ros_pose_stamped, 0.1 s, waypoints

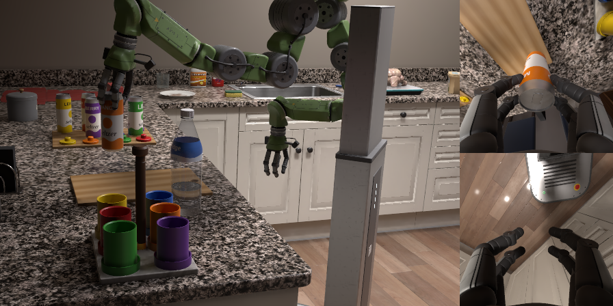R 246 -199 809, 0 -1 -100, 12 99 0, 40, tips 18 -28 147, 18 28 146, -18 28 146, -18 -28 146. L 442 600 1188, 22 6 -97, -25 97 0, 40, tips 19 28 146, 18 -27 146, -18 -28 146, -18 26 146. Base. Camera -466 1877 1471, 39 -88 -26, -91 -41 3
right_pose: {position: {x: 0.2461, y: -0.1992, z: 0.8088}, orientation: {x: 0.061, y: 0.998, z: -0.002, w: 0.002}}
right_gripper: {position: 0.0397}
right_thumb: {thumb_x: 0.0184, thumb_y: -0.0276, thumb_z: 0.1466}
right_index: {index_x: 0.0184, index_y: 0.0281, index_z: 0.1462}
right_middle: {middle_x: -0.0184, middle_y: 0.0281, middle_z: 0.1462}
right_ring: {ring_x: -0.0184, ring_y: -0.0281, ring_z: 0.1462}
left_pose: {position: {x: 0.4417, y: 0.6003, z: 1.1879}, orientation: {x: -0.126, y: 0.985, z: 0.016, w: 0.115}}
left_gripper: {position: 0.0396}
left_thumb: {thumb_x: 0.0191, thumb_y: 0.0283, thumb_z: 0.1461}
left_index: {index_x: 0.0184, index_y: -0.0274, index_z: 0.1457}
left_middle: {middle_x: -0.0184, middle_y: -0.0280, middle_z: 0.1457}
left_ring: {ring_x: -0.0184, ring_y: 0.0257, ring_z: 0.1455}
base: {forward: 0.0000, left: 0.0000, turn_left: 0.000}

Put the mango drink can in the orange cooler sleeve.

right_pose: {position: {x: 0.2468, y: -0.1998, z: 0.8088}, orientation: {x: 0.061, y: 0.998, z: -0.001, w: 0.001}}
right_gripper: {position: 0.0402}
right_thumb: {thumb_x: 0.0184, thumb_y: -0.0278, thumb_z: 0.1467}
right_index: {index_x: 0.0184, index_y: 0.0284, index_z: 0.1463}
right_middle: {middle_x: -0.0184, middle_y: 0.0284, middle_z: 0.1463}
right_ring: {ring_x: -0.0184, ring_y: -0.0284, ring_z: 0.1463}
left_pose: {position: {x: 0.4203, y: 0.6236, z: 1.2279}, orientation: {x: -0.128, y: 0.985, z: 0.016, w: 0.115}}
left_gripper: {position: 0.0252}
left_thumb: {thumb_x: 0.0187, thumb_y: 0.0091, thumb_z: 0.1397}
left_index: {index_x: 0.0204, index_y: -0.0024, index_z: 0.1367}
left_middle: {middle_x: -0.0164, middle_y: -0.0022, middle_z: 0.1358}
left_ring: {ring_x: -0.0164, ring_y: 0.0027, ring_z: 0.1375}
base: {forward: 0.0004, left: -0.0004, turn_left: 0.000}
